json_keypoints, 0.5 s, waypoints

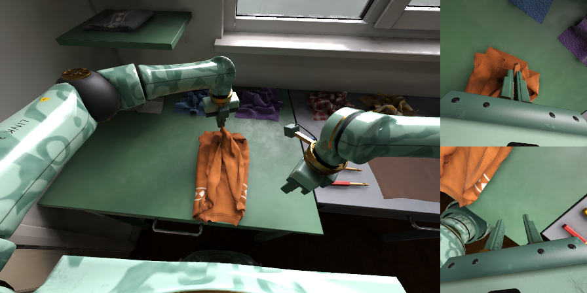R 350 -177 864, 1 11 -99, 76 -65 -6, 37. L 590 22 831, 7 0 -100, 30 -95 3, 4. Base. Head 3 55. Camera 182 4 1262, 57 3 -82, 5 -100 0
{"right": {"points": [348.9, -190.5, 983.7, 328.3, -159.0, 866.3, 371.7, -196.0, 862.6]}, "left": {"points": [581.1, 22.4, 950.9, 593.6, 10.3, 831.6, 586.4, 33.4, 830.9]}, "base": [0.0, 0.0, 0.000], "head": [0.052, 0.959]}

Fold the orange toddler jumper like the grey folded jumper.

{"right": {"points": [349.2, -190.5, 983.5, 328.6, -159.0, 866.0, 372.0, -196.0, 862.4]}, "left": {"points": [575.4, 49.6, 933.8, 587.5, 36.6, 814.4, 577.0, 60.9, 813.6]}, "base": [0.2, 0.0, 0.000]}
